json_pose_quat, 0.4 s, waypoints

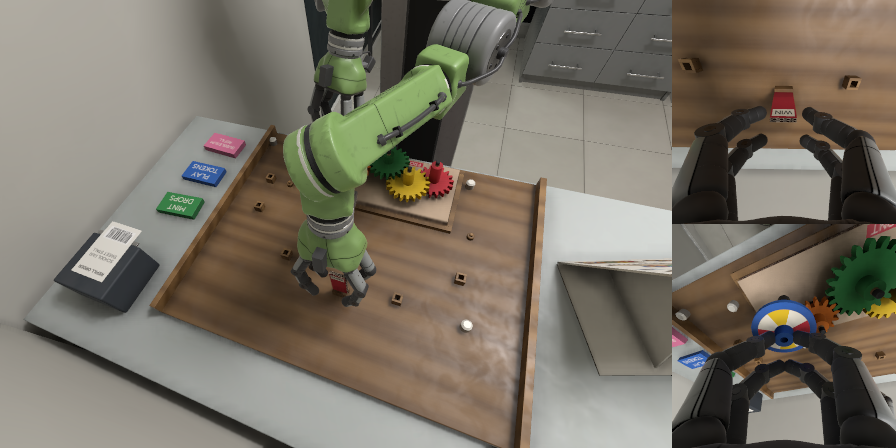R 375 -106 136, 33 -11 -94, 33 94 0, 16, tips 18 -16 146, 18 16 146, -18 7 143, -18 -6 143. L 657 0 89, 17 0 -98, 0 100 0, 39, tips 19 28 147, 18 -28 147, -18 -28 146, -18 28 147. Base. Camera 838 122 596, -48 -26 -84, -35 93 -9
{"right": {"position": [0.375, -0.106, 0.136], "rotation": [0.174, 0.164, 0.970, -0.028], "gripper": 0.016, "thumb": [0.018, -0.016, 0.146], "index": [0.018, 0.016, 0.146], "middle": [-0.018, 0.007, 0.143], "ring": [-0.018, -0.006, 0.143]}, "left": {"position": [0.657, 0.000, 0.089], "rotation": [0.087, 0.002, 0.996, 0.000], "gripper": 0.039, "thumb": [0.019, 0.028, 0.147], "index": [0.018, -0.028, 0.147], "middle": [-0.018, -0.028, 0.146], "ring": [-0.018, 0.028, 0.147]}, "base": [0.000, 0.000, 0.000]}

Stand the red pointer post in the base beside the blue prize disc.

{"right": {"position": [0.374, -0.106, 0.105], "rotation": [0.173, 0.166, 0.970, -0.029], "gripper": 0.002, "thumb": [0.018, -0.006, 0.142], "index": [0.018, 0.002, 0.141], "middle": [-0.018, 0.002, 0.141], "ring": [-0.018, -0.002, 0.141]}, "left": {"rotation": [0.088, -0.002, 0.996, 0.000], "gripper": 0.022, "thumb": [0.019, 0.018, 0.147], "index": [0.018, -0.019, 0.147], "middle": [-0.018, -0.020, 0.147], "ring": [-0.018, 0.019, 0.147]}}
